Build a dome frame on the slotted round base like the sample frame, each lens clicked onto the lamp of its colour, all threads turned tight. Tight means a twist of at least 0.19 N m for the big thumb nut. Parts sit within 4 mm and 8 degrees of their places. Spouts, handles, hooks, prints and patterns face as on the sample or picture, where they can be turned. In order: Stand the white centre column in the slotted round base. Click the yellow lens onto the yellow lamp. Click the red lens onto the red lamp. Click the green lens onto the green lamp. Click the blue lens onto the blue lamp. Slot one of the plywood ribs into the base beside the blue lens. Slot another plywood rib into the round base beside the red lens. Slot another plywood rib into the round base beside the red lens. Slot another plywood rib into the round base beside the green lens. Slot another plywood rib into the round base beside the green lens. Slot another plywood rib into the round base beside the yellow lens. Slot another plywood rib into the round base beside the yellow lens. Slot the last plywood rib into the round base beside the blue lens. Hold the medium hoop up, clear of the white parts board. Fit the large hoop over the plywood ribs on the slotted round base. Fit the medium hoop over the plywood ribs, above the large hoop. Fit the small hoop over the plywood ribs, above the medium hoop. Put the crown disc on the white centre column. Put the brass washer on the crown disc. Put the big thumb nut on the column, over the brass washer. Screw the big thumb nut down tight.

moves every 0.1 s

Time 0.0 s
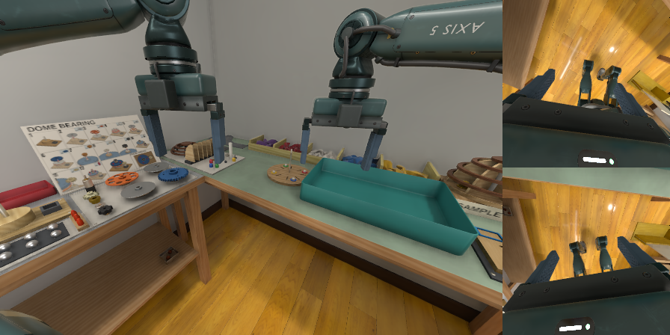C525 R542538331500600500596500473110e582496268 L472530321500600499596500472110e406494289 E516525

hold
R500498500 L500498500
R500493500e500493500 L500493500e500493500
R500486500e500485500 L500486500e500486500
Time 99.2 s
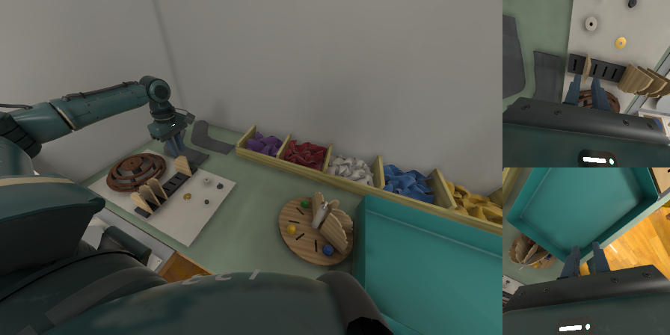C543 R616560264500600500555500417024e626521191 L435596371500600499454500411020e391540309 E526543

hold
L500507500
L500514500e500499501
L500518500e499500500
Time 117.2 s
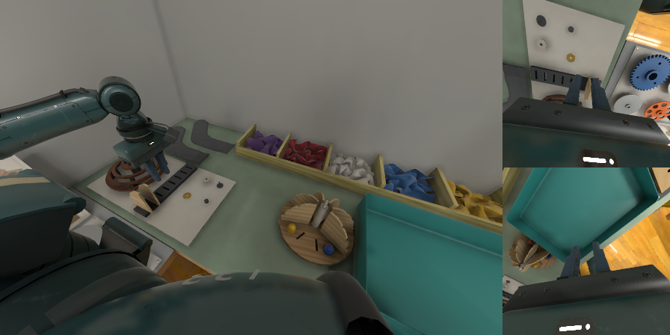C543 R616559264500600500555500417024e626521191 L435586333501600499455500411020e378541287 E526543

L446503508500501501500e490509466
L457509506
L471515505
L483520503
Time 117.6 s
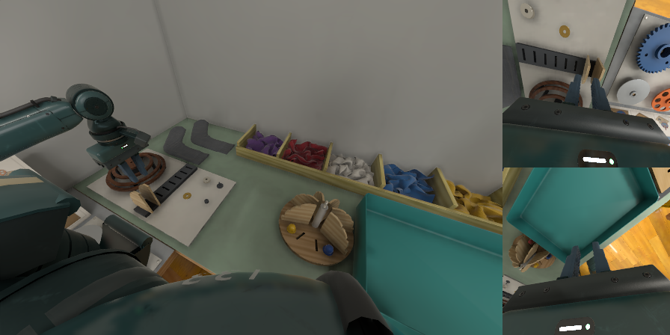C543 R616559264500600500555500417024e626521191 L418591335501600499454500411020e374544275 E526543

L492516502
L497508500
L500502500
hold
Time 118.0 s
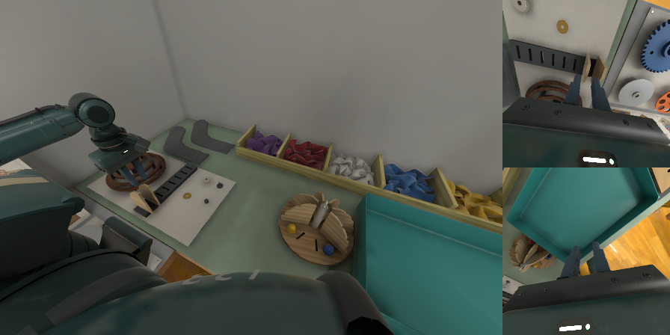C543 R616559264500600500555500417024e626521191 L417594335500600499454500411020e374544274 E526543

hold
L500507501
L500514501
L500517500
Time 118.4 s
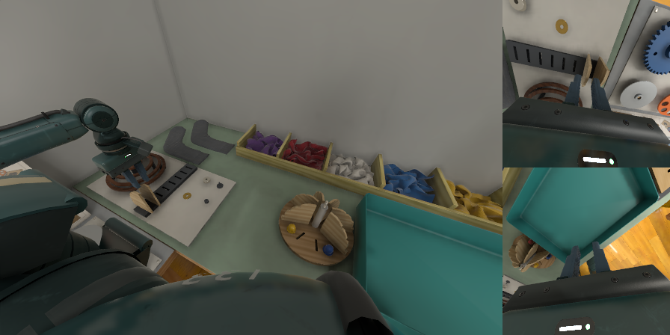C543 R616559264500600500555500417024e626521191 L417598336500600499454500411020e374543274 E526543

L500517500
L500513500
L500508500
L500504500
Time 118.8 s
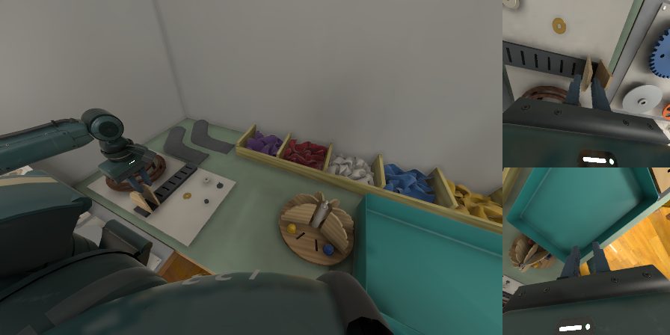C543 R616559264500600500555500417024e626521191 L417603335500600499454499411020e374543274 E526543

hold
hold
L500500500500500500480
hold
hold
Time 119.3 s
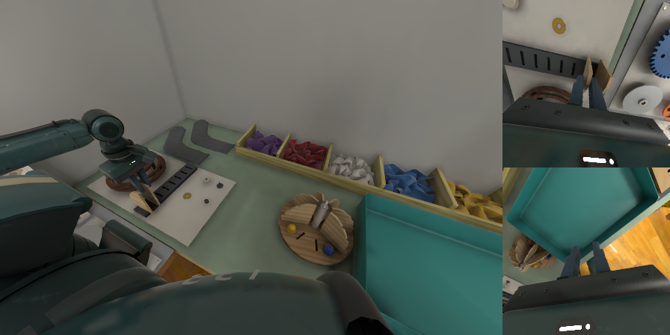C543 R616559264500600500555500417024e626521191 L417603335500600499454499411007e374543274 E526543

hold
hold
hold
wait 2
L500492500
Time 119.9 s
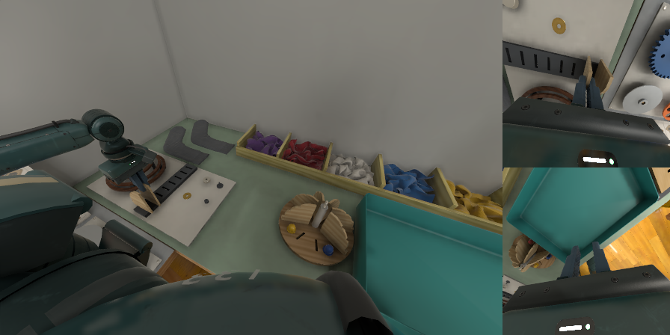C543 R616559264500600500555500417024e626521191 L417603335500600499454499411004e374543274 E526543

L501483499e500503499
L505474497500499500500e500505500
L511471494500498500500
L521477490500495500500
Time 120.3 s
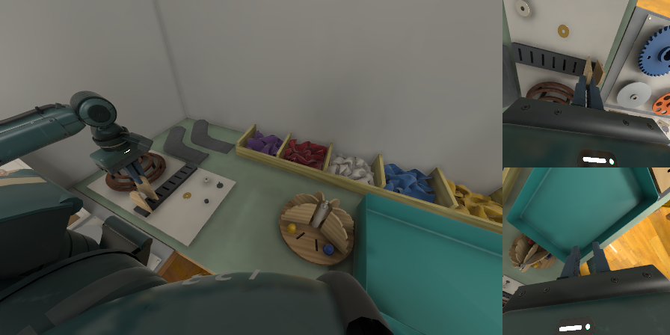C543 R616559264500600500555500417024e626521191 L420592334500600500456500410004e374544274 E526543

L532487486500493500500
L545495482500489500500
L554499479499486500500
L559501478499483499500
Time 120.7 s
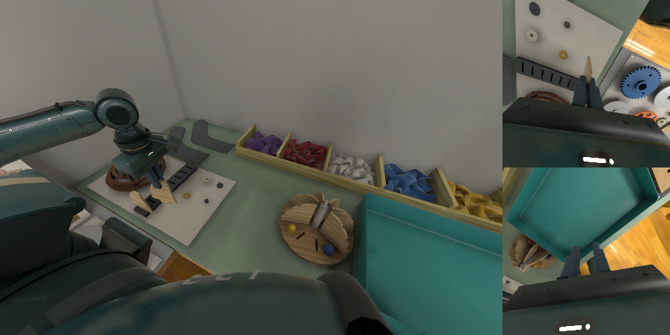C543 R616559264500600500555500417024e626521191 L440590325500600499472499404004e376542283 E526543

L560501479500482499500
L561501480500480499500
L562501482500479499500e539489560
L563501484500479499500e549485561
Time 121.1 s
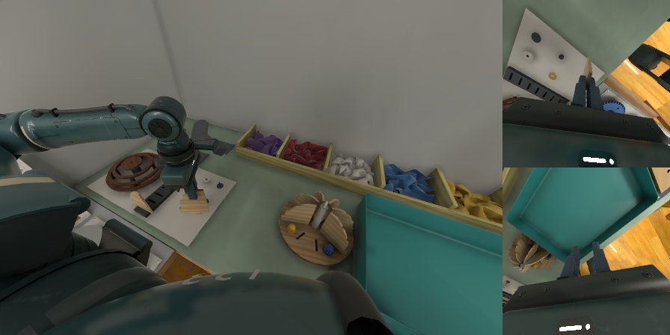C543 R616559264500600500555500417024e626521191 L466591317500600500501500400004e388539306 E526543

L564500485500479499500
L564500487499479499500
L564500489499480499500
L564501490500481499500
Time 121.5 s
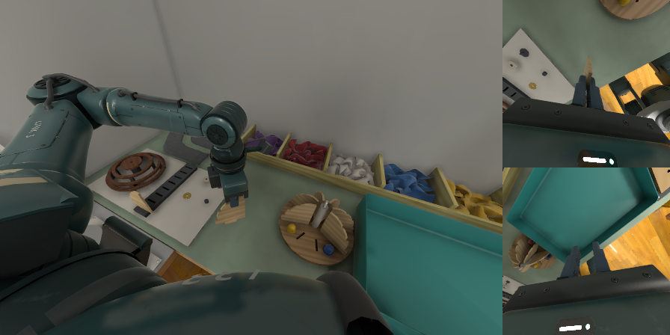C543 R616559264500600500555500417024e626521191 L492590311499600499531499405004e416533328 E526543

L565501491500482499500
L566500493500483499500e571493517
L565500495500486499500e568494509
L562500497500491499500e562498503
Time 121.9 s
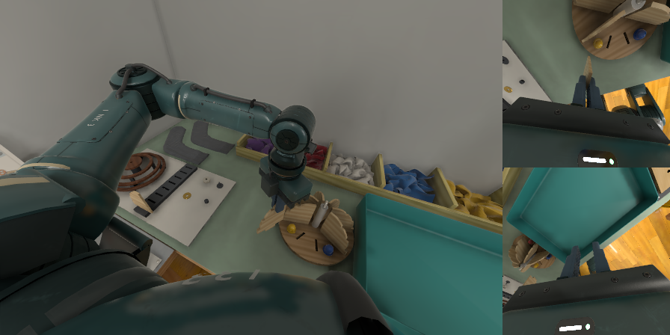C543 R616559264500600500555500417024e626521191 L519591307499600499551500414004e446531336 E526543

L559502499500495499500e557500498
L549508500
L537515501
L522519502
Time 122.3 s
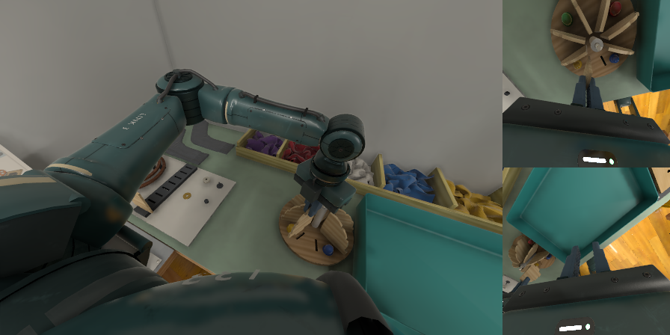C543 R616559264500600500555500417024e626521191 L538595307499600499553500415004e467533334 E526543

L511520502
L504514501
hold
hold
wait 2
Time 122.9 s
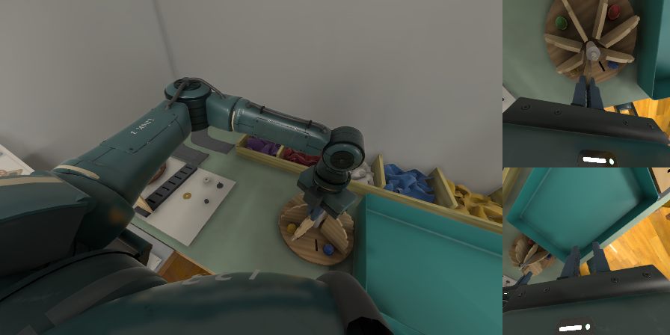C543 R616559264500600500555500417024e626521191 L539600307500600499553500415004e469536334 E526543

L500502500
L500503500
L500505500
L500506501
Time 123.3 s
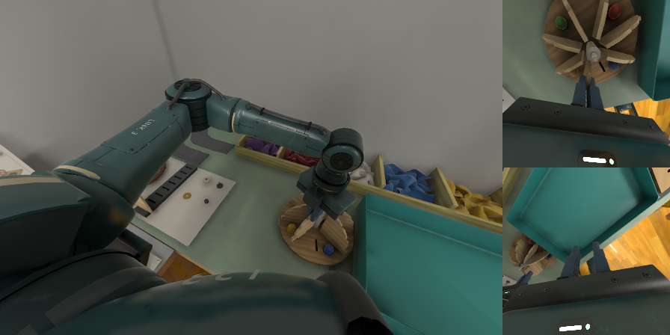C543 R616559264500600500555500417024e626521191 L539601307500600499553500415004e469536334 E526543

L500507500
L500508500
L500508500
L500506500
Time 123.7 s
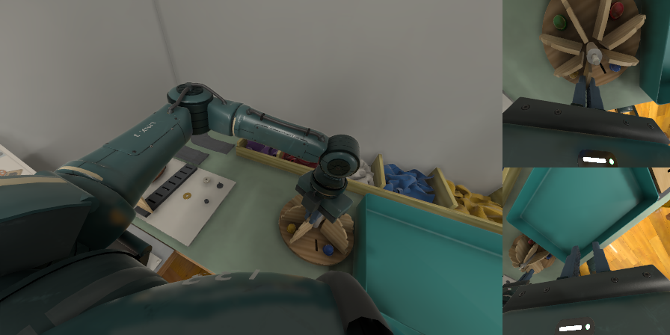C543 R616559264500600500555500417024e626521191 L539604307500600499553500415004e469538334 E526543

hold
hold
hold
L500500500500500500511
hold
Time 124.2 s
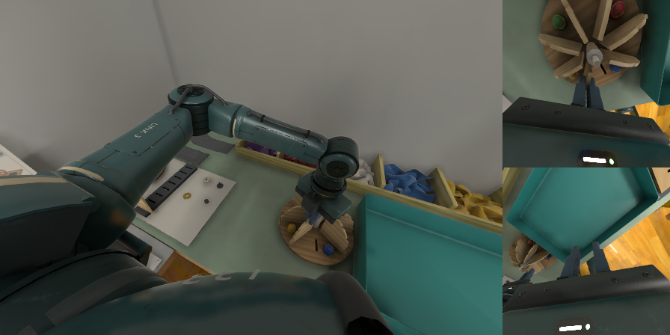C543 R616559264500600500555500417024e626521191 L539605307500600499553500415008e470539334 E526543

hold
hold
L500496500
L500488500
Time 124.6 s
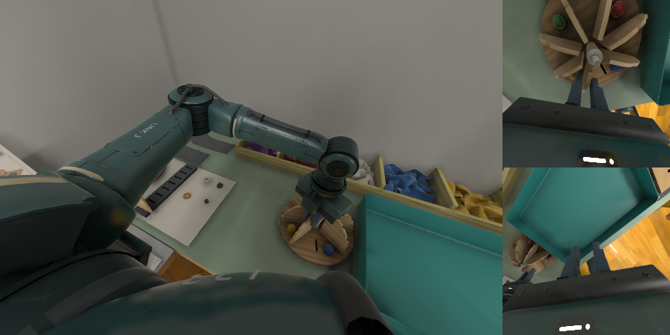C543 R616559264500600500555500417024e626521191 L539604307500600499553500415015e470538334 E526543

L499476501
L497466501500501500500e495481500
L490466502500502500500e488479501
L479473503500504500500
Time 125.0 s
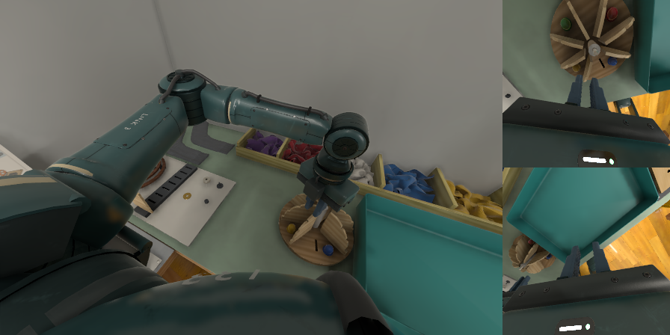C543 R616559264500600500555500417024e626521191 L538592308500600499552500415015e467532334 E526543

L465484505500507500500
L452493508500511500500
L442498509500514500505
L437499510500517501500
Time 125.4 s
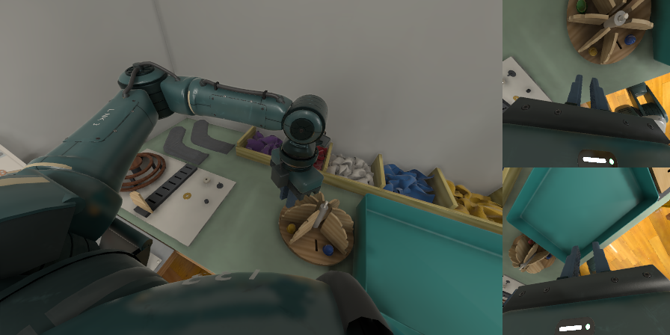C543 R616559264500600500555500417024e626521191 L519588311501600499539499408020e447530336 E526543

L435500510500519501500e429504489
L435500510500520501500e428503481
L434500510500521501500
L434500510500521501500
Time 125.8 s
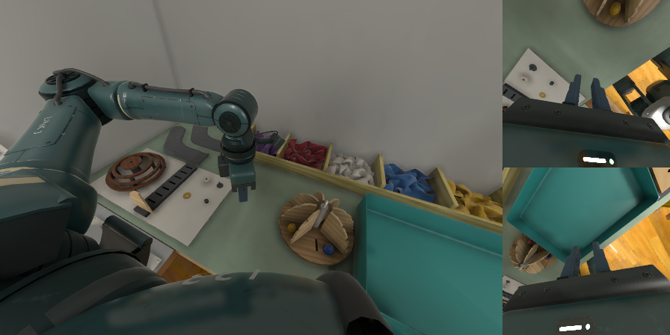C543 R616559264500600500555500417024e626521191 L491587315501600500510499401020e416532328 E526543

L434500510500521501500
L434500510500521501500
L435500511500520501500
L434499511500519501500
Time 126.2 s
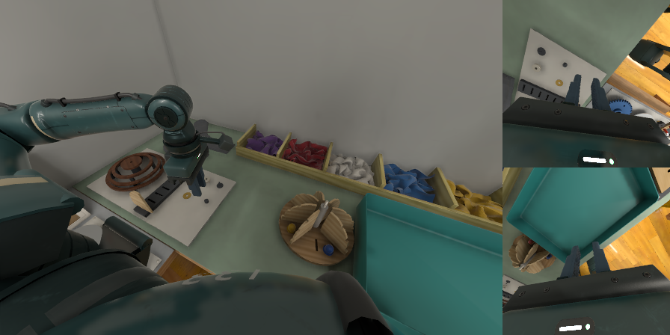C543 R616559264500600500555500417024e626521191 L463586320501600499480500402020e389538307 E526543

L434499510500518501500
L434500510500517501500
L435500511500513501500e481511444
L436500510500508501500e488512452
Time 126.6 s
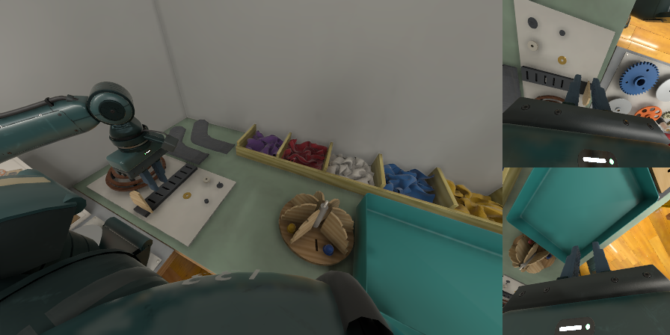C543 R616559264500600500555500417024e626521191 L436586325501600499458500409020e375542280 E526543

L443503509500504501500
L453508508500502501500
L467514506
L481520504
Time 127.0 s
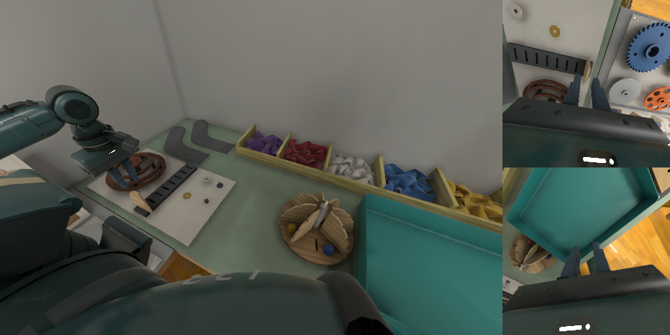C543 R616559264500600500555500417024e626521191 L416589328501600499454500411020e373545267 E526543

L491518502
L497509501
L499502500
hold
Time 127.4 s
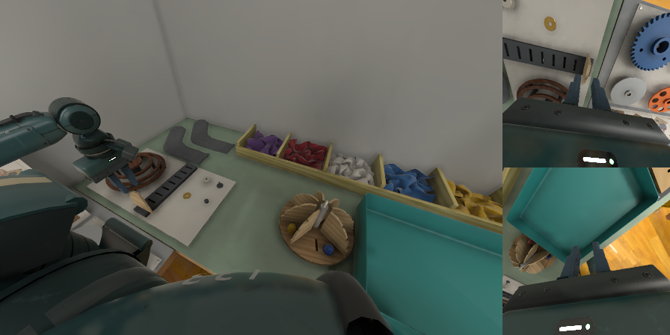C543 R616559264500600500555500417024e626521191 L414594328501600500454500411020e373544265 E526543

hold
L500507500
L500514500e500502499
L500517500e500502499
